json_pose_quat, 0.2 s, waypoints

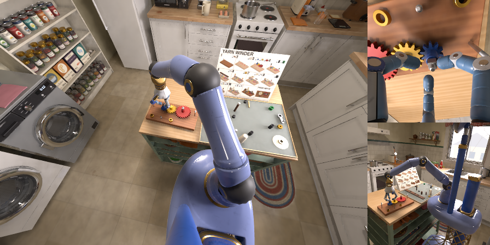R 472 372 86, 0 -1 -100, 73 68 0, 30, tips 0 -23 133, 20 11 133, -20 11 133. Base. Camera 6 164 711, 49 9 -87, 18 -98 0
{"arm": {"position": [0.472, 0.372, 0.086], "rotation": [0.003, 0.398, 0.917, -0.003], "gripper": 0.030, "thumb": [0.000, -0.023, 0.133], "index": [0.020, 0.011, 0.133], "middle": [-0.020, 0.011, 0.133]}, "base": [0.000, 0.000, 0.000]}

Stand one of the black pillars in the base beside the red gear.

{"arm": {"position": [0.471, 0.332, 0.121], "rotation": [0.000, 0.398, 0.917, 0.000], "gripper": 0.029, "middle": [-0.019, 0.011, 0.133]}}
